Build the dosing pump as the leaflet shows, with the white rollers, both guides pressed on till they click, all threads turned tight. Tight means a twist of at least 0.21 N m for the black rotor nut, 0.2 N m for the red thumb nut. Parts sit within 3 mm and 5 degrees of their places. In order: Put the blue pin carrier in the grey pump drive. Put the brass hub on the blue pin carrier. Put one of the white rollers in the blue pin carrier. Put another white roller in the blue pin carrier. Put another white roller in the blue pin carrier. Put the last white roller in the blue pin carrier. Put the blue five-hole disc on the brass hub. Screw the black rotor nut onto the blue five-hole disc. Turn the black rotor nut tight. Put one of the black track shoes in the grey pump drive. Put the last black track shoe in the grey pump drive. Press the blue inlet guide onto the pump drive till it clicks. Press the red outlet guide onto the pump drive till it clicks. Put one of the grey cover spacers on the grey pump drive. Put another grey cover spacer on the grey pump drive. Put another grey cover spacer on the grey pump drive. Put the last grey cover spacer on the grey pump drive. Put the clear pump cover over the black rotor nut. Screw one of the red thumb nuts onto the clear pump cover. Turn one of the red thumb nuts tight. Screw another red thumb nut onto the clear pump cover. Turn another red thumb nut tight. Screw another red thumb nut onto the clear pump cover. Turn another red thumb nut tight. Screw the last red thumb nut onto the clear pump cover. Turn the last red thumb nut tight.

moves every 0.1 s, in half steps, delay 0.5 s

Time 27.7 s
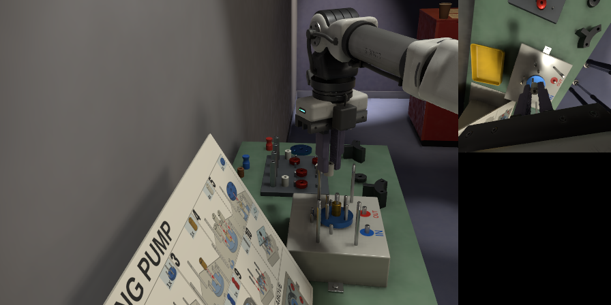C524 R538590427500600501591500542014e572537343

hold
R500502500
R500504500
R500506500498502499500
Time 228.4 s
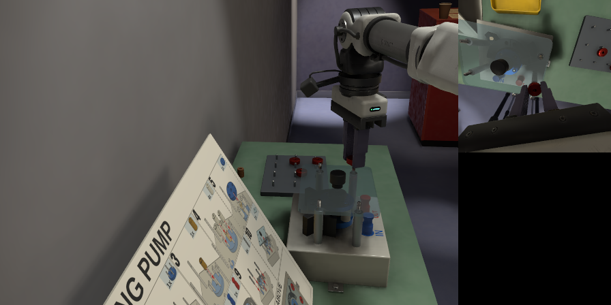C524 R551590436500600499477501597024e570533347

R500504500500544500500
R498504501500586500500
R498504501500604500500
R498504501500604500500e482552501
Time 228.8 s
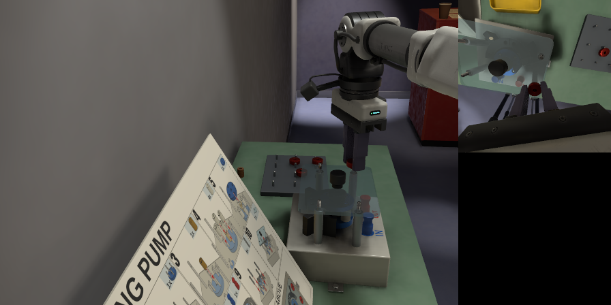C524 R551591436500600499477501597024e570534347

R498504501500604500500
R498504501499606498500
R498504501499606498500e494516502
R498504501500606500500e500502500
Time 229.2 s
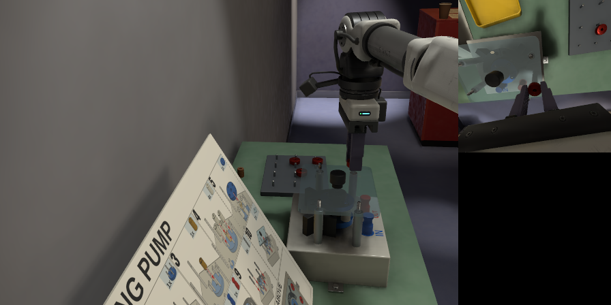C524 R551591436500600500516501599024e569537347

R498504499500604500500
R498504499500604500500e501504498
R498504499500606500500e502500499
R498504499500606500500e502494501
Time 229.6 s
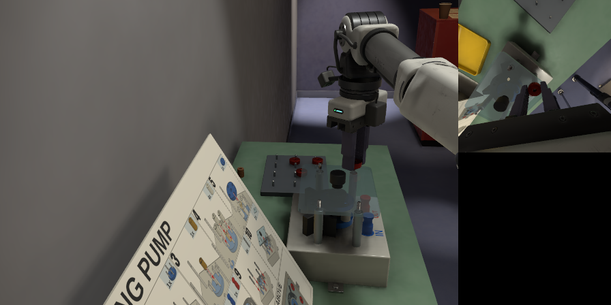C524 R551591436500600500580500559024e566546347

R498504499500606500500e502498499
R498504499500604500500
R496504499498604499500e499496502
R496504499498606499500e500494500
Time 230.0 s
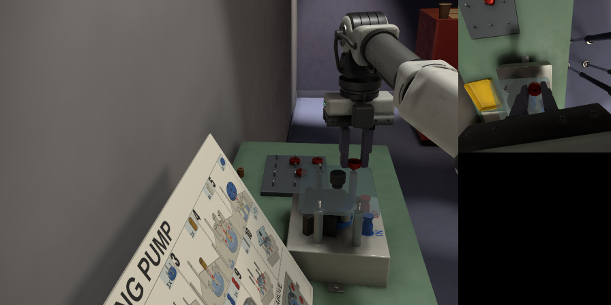C524 R551591436500600500599500487024e566547347

R496502499500606500500e498508501
R496502499500606500500e501498502
R496502501500604500500
R496502501500604500500e502492499
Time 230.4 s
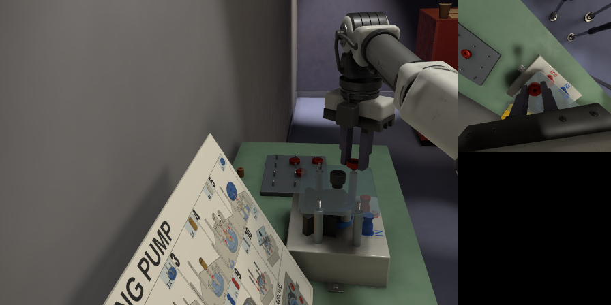C524 R551592436500600500562500422024e566548347

R496502501500606500500e502492499
R496502501501606502500
R496502501501604502500
R496502501500598500510
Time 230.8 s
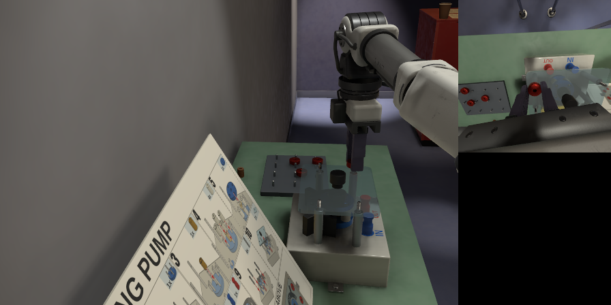C524 R551592436501600500490500400024e566547347

R496502501500562500508
R496502501501524502500
hold
hold
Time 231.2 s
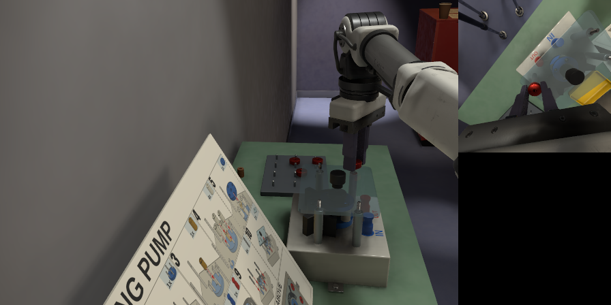C524 R551592436500600500424500435024e565548347

hold
hold
hold
R500500500500454500500
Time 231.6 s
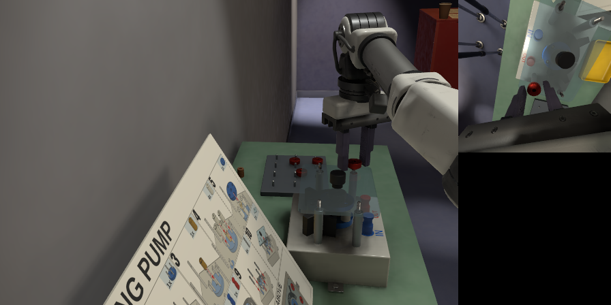C524 R551592436500600500405500468034e564553348

R500500500500408500500
R500500500500388500500
R500500500500388500500
R500500500500388500500
R500500500500386500500e517452495
R502500499501386502500
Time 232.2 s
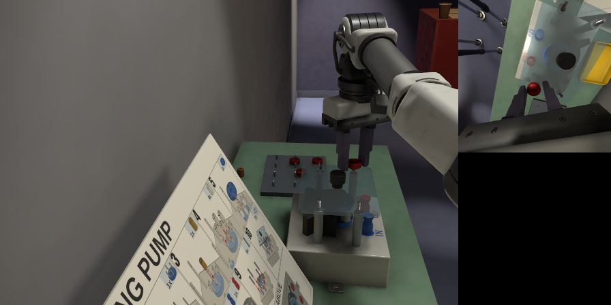C524 R551592436500600500410500456032e564552348

R502500499501388502500
R500500500502388499500
R500500500502386499500e508484500
R500500500500386500500
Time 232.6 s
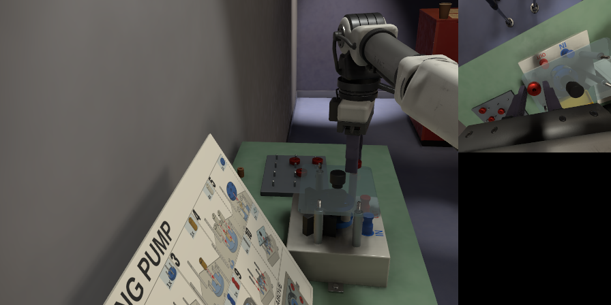C524 R551592436500600499471499404032e567544347

R500500500500388500500e500502500
R500498500501388502500e498508499
R500500500501388502500e496512499
R500500500500386500500e500498500
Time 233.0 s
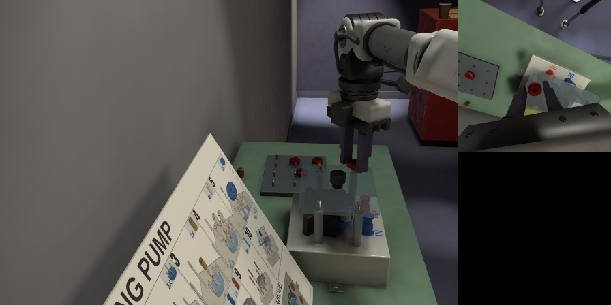C524 R551592436500600500552500415032e570533347

R500500500500386500500e498504501
R500500500500386500500e500500500
R500500500501388502500e500502500
R500500500501388502500e502494501
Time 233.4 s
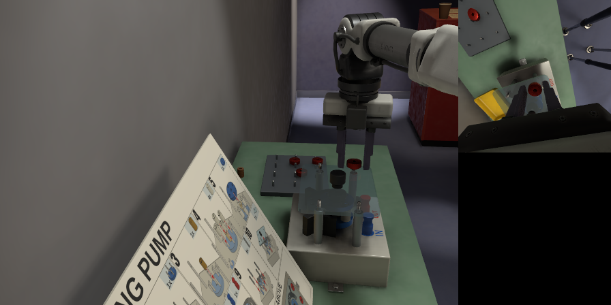C524 R551592436500600500598500481032e571533347

R500500500500388500500e500500500
R500500500500386500500e501498502
R500500500500386500500e498504501
R500500500500386500500e501496502
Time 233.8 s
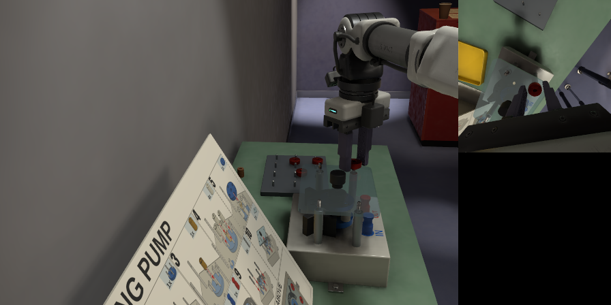C524 R551592436500600500579500561032e571533347

R500500500500388500500e500500500
R500500500500388500500e502496501
R500500500501386502500e500502500
R500500500498386501500
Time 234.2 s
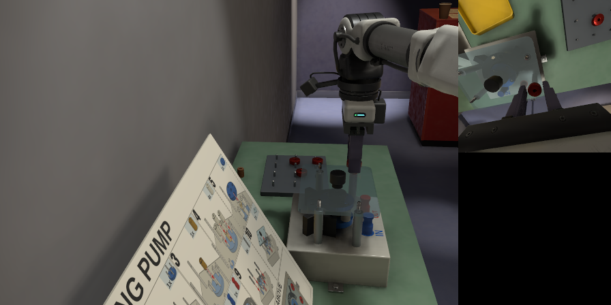C524 R551592436500600500508500600032e571533347

R500500500500396500500e512468505
R500500500500434500500
R500500500500474500500
hold
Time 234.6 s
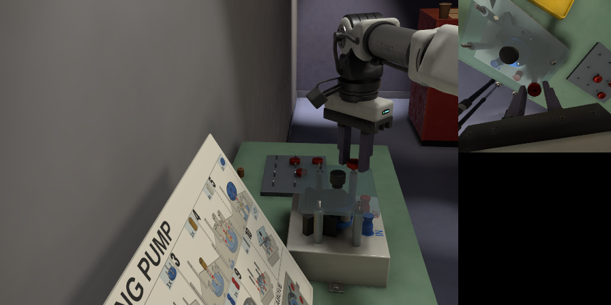C524 R551592436500600500440500580032e571533347

R500500500500500500467
R500500500500502500500
hold
hold
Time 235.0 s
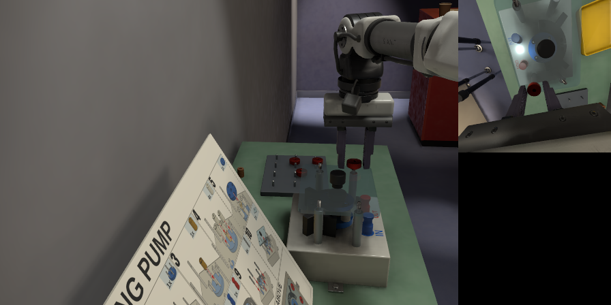C524 R551592436500600500401500512032e573528348

hold
hold
hold
hold
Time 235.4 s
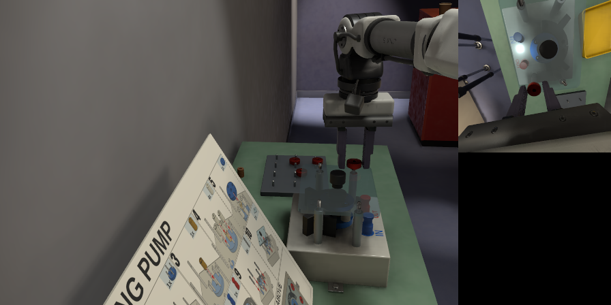C524 R551592436500600500401500510025e573528348

R498500501500546500500
R498500501500592500500
R498500501500612500500e479554493
R498500501500614500500
R498500501500614500500
R498500501500614500500
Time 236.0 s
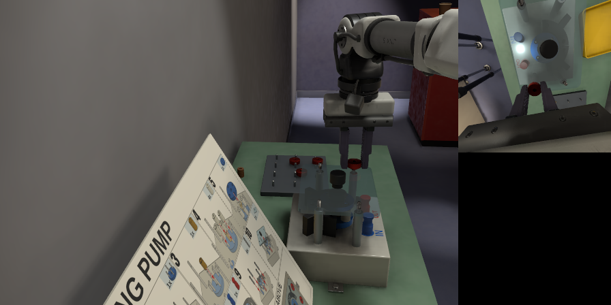C524 R551592436500600500401500514024e573528348

R496500501500614500500e483550498
R496500501500612500500
R496500501500612500500e496514499
R496500501500614500500
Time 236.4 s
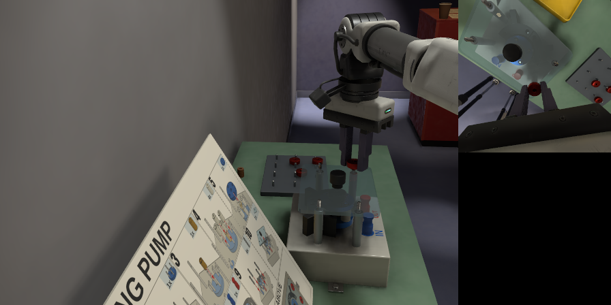C524 R551592436500600499442501581024e569537347

R496500501500614500500e500500500
R496500501500614500500e502494499
R496500501500614500500e500500500
R496500501500614500500e501496502
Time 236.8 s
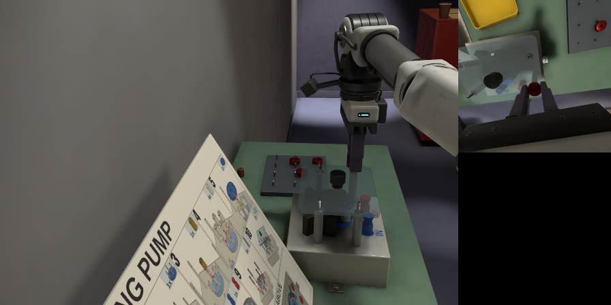C524 R551592436500600500521500598024e566547347

R496500501500614500500
R498500501500614500500e501492504
R498500501500612500500
R498500501500612500500e501492504
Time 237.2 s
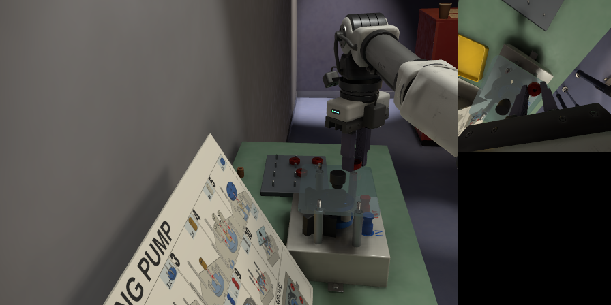C524 R551592436500600500587500549024e566547347

R498498501498614501500e501492502
R498498501498614501500e497502503
R498498501498614499500e499492502
R498498501500614500500
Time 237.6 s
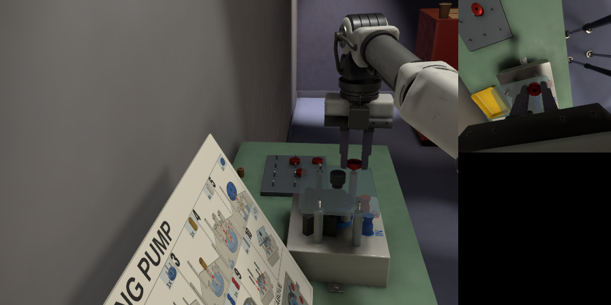C524 R551592436500600500595500469024e566547347

R498498501500612500500e501492504
R498498501498612501500e499494502
R498498501500614500500e497506503
R498498501500614500500e501496502
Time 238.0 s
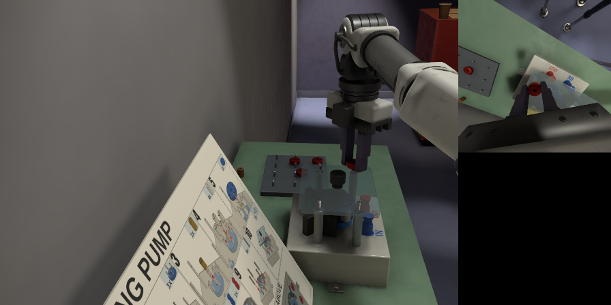C524 R551592436500600500540500408024e566548347

R498498501500612500500
R498498501500604500510
R498498501500568500509
hold
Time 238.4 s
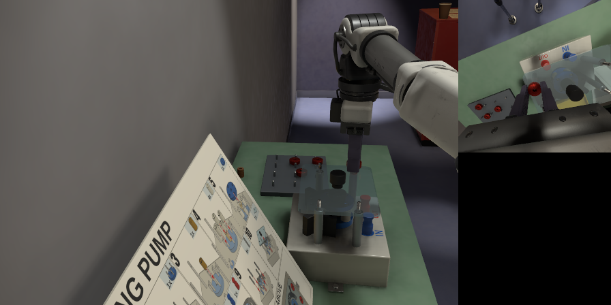C524 R551592436500600500459500409024e566547347

hold
hold
hold
hold
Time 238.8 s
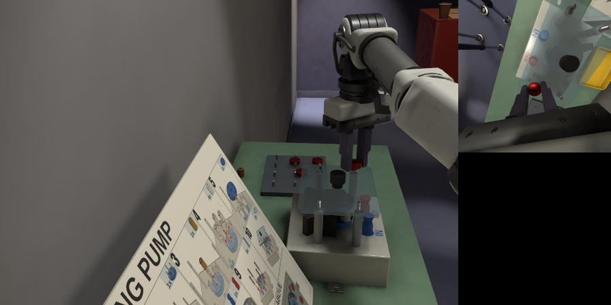C524 R551592436501600500407500463024e565551347

hold
R500500500500454500500
R500500500501408502500e513460494
R500500500501388502500
R502500499500388500500
R500500500500388500500
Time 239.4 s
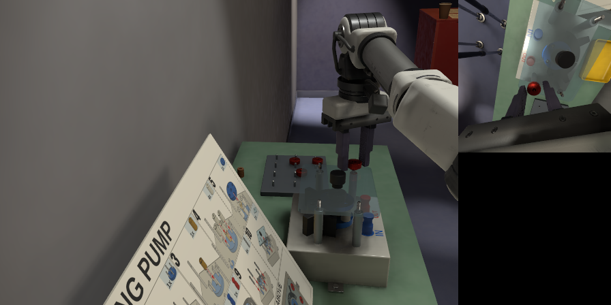C524 R551592436500600500405500468033e564552348

R500500500500386500500
R500500500500386500500e519450501
R500500500502388499500
R500500500502388499500e510482499
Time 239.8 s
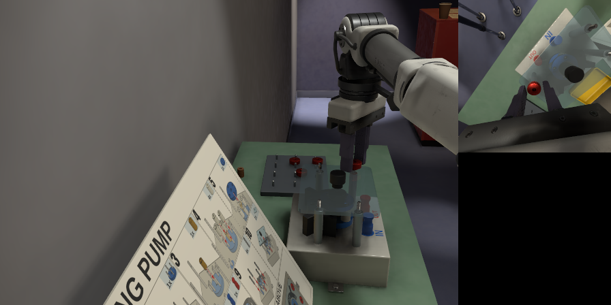C524 R551592436499600500435499424033e566545347

R500500500500388500500e501498498
R500500500500386500500e496510499
R500500500501386502500e500500500
R500500500501388502500e500502500
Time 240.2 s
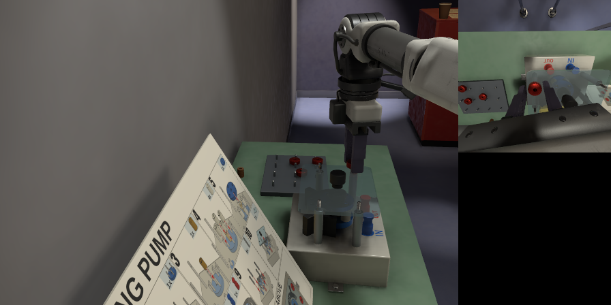C524 R551592436500600499503499400033e569536347

R500500500500388500500e502496499
R500500500500386500500e498504501
R500500500500386500500e501498502
R500500500500388500500e500502500
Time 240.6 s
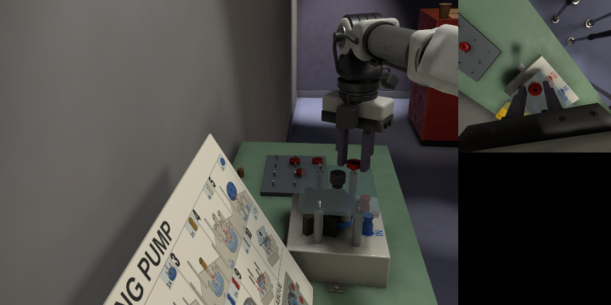C524 R551592436500600500582500443033e571533347

R500498500500388500500e502496499
R500500500501386502500e500502500
R500500500499386502500e501496498
R500500500500388500500e498502501
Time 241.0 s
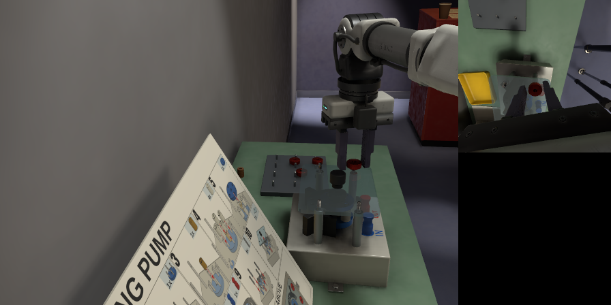C524 R551592436500600500597500523033e571533347

R500500500500388500500e501496502
R500500500500386500500e500502500
R500500500500386500500e502496499
R500500500500388500500e499502498
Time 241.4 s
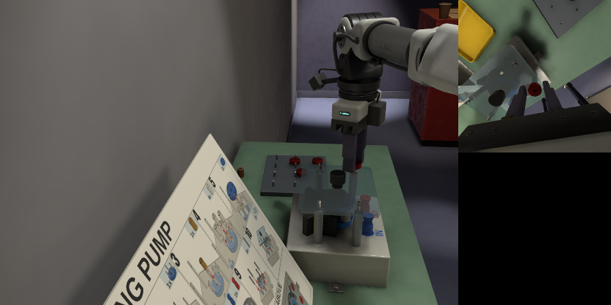C524 R551592436500600500548500588033e571533347

R500500500500388500500e505486503
R500500500500386500500
R500500500498394501500
R502500499498434501500e512472505
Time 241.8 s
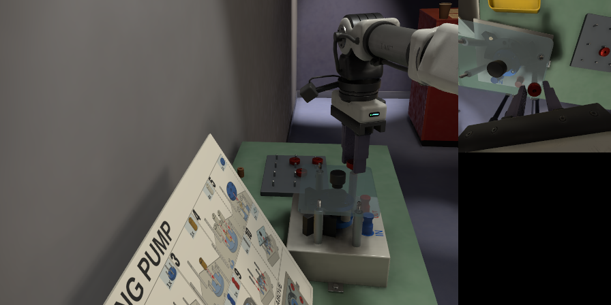C524 R551592436500600500467500594033e571533347

R500500500500476500500
hold
R500500500500500500467
hold
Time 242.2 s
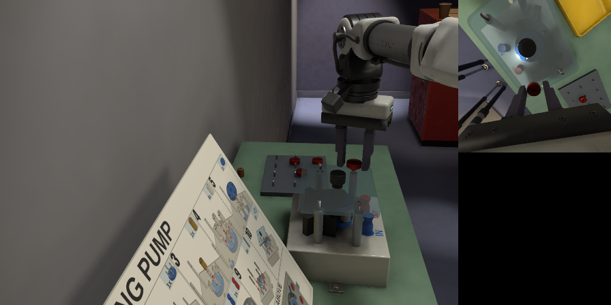C524 R551592436500600500408500539033e572529347

hold
hold
hold
hold
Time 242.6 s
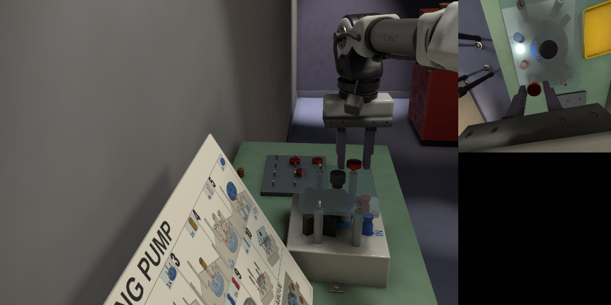C524 R551592436500600500400500510033e574525348

hold
hold
R498500501500546500500
R498500501500594500500
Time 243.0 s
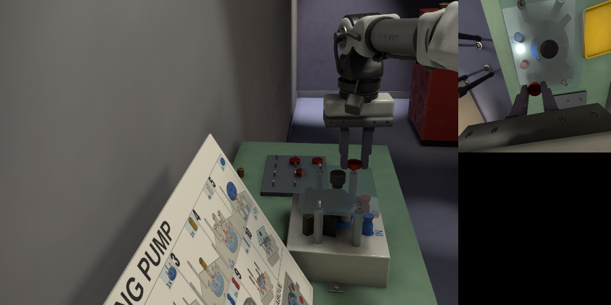C524 R551592436500600500400500510024e574525348

R498498501502612499500
R498498501502612499500e479554493
R498498501500612500500
R498498501500614500500
R498498501500614500500e483550498
R496498501500614500500
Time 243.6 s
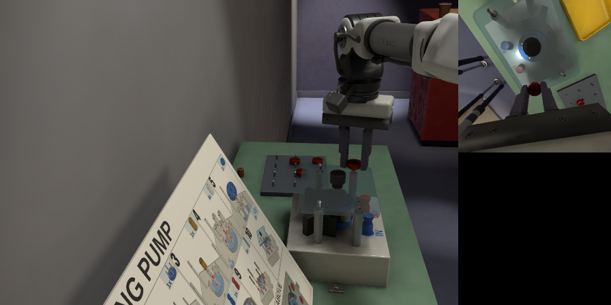C524 R551592436500600499414500551024e572529348

R496498501500614500500
R496498501500614500500e496510501
R496498501500614500500
R496498501500614500500e500498500
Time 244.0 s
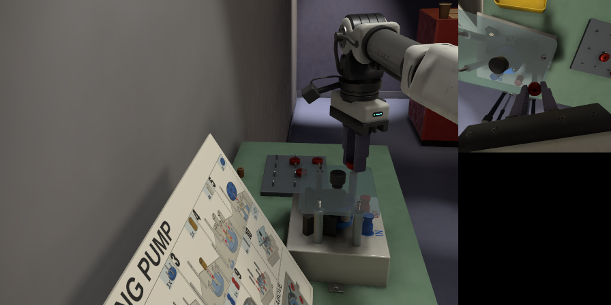C524 R551592436500600500480500598024e568539347

R496498501500614500500e501494502
R496498501500612500500e500498500
R496498501500612500500e501496502
R498498501500614500500
